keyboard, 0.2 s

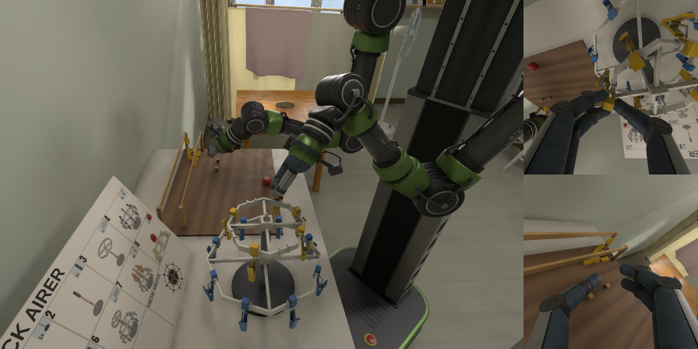R -157 513 901, -51 48 71, 42 -59 69, 26, tips 0 -22 146, 12 21 146, -12 21 147. L 49 402 507, -39 91 13, -31 0 -95, 2, tips 0 10 145, 12 -12 147, -12 -6 146. Base. Camera 662, 2 58 81, 100 -3 0

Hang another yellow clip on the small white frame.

R> a9 f1 w11 k11 e8 j2 L> x2
